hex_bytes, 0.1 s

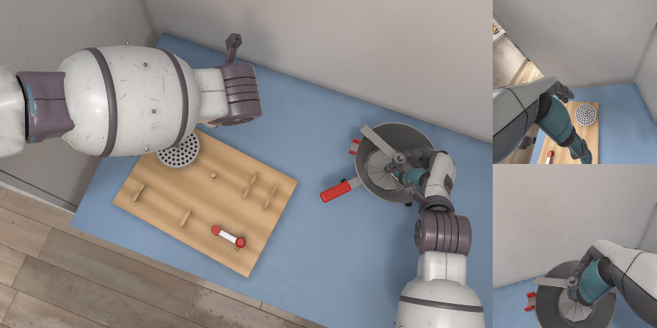R 356 993 279, -36 81 47, 79 0 61, 10, tips 21 37 153, 23 79 155, 9 55 79. L -99 868 346, 17 97 19, 98 -18 2, 119, tips 21 14 152, 30 -130 154, 6 -130 154. Base. Camera 1156, 0 96 27, 100 0 0

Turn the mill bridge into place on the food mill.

8088047F2874802760FFF7FF80D7F37FC7F27F6800800800800800800800800800000800800800800800800800800800800800800
